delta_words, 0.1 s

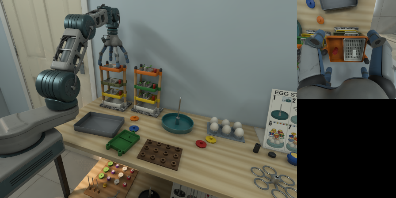R -208 216 1004, 0 100 1, -43 -1 90, 159, tips 0 -90 158, 89 0 159, 0 89 159, -89 0 159. Base. Camera 529, 2 42 91, 100 -4 0

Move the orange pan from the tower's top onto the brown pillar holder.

R right 1 down 18 away 1 tipaway 0 close 4t500501499i500500499m500500499r500500499
